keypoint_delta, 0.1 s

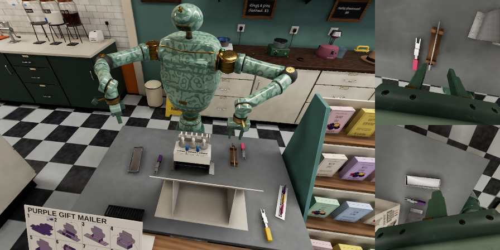R -358 613 737, 1 100 0, -39 0 92, 0. L 271 709 718, -1 100 0, -99 -1 14, 46. Base. Camera 858, 0 66 76, 100 -1 0

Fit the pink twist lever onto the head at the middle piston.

R500500500 L537532519501501500501501500 B500500500
